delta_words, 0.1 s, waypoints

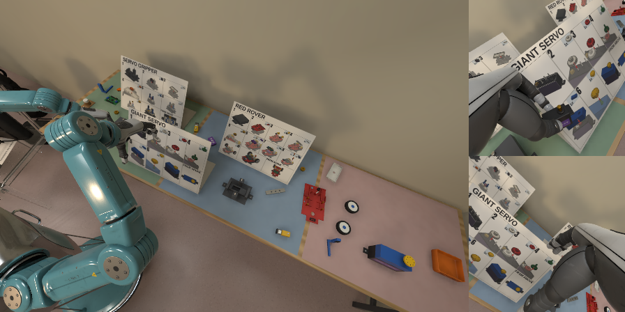R -251 527 336, 0 100 0, 46 0 89, 96, tips 15 -12 123, 21 106 124, 4 106 125. L -480 726 523, 22 94 -27, -76 -1 -65, 7, tips 15 -30 125, 15 -60 126, 6 -44 64. Base. Camera 949, 8 86 51, 100 -9 0

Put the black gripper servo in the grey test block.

R right 0t500500500 L right 19 up 22 near 6 ccw 5 close 7t501492498i501509497m500500500 B500499500
